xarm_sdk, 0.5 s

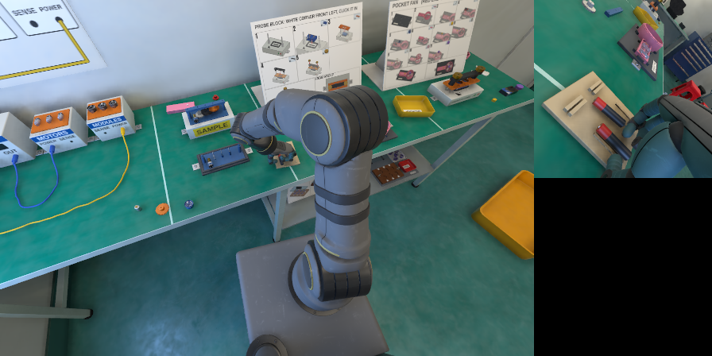R 424 -6 7, 0 0 -100, -1 -100 0, 14, tips 14 21 90, 14 58 91, 5 37 63. Base. Camera 7 143 602, 52 -13 -84, -23 -97 0
arm.set_servo_cartesian([423.7, -5.8, 7.0, -180.0, 0.2, -0.7])
arm.set_gripper_position(144)
arm.move_thumb(14.1, 20.9, 90.3)
arm.move_index(14.5, 57.6, 91.3)
arm.move_middle(5.0, 36.7, 62.7)
base.move(0.0, 0.0, 0.0)

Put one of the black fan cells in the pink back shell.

arm.set_servo_cartesian([423.7, -5.8, 7.1, -180.0, 0.2, -0.7])
arm.set_gripper_position(44)
arm.move_thumb(14.1, 25.8, 90.3)
arm.move_index(15.6, 49.1, 91.4)
arm.move_middle(5.5, 36.7, 62.6)
